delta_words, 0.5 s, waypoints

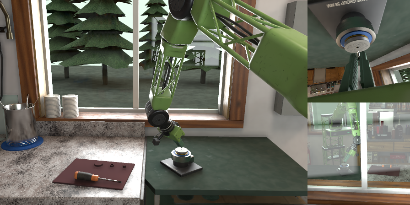R 135 472 1110, 49 77 41, -65 0 76, 8. Base. Camera 581, 0 24 97, 100 -1 0

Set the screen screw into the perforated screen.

R left 1 down 5 close 4 B500500500
